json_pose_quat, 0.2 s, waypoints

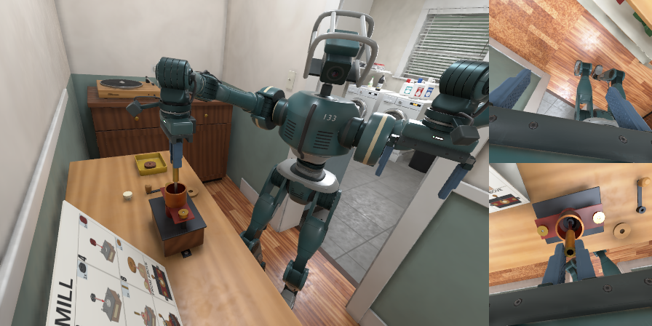R 581 -178 245, 0 -1 -100, -41 -91 0, 15. L 357 312 316, 0 0 -100, 0 -100 0, 110. Base. Camera 912 220 529, -76 -45 -47, -56 82 13
{"right": {"position": [0.581, -0.178, 0.245], "rotation": [0.002, 0.977, -0.212, 0.001], "gripper": 0.015}, "left": {"position": [0.357, 0.312, 0.316], "rotation": [0.000, 1.000, 0.000, 0.000], "gripper": 0.110}, "base": [0.000, 0.000, 0.000]}

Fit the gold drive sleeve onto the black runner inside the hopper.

{"right": {"position": [0.581, -0.178, 0.242], "gripper": 0.000}}
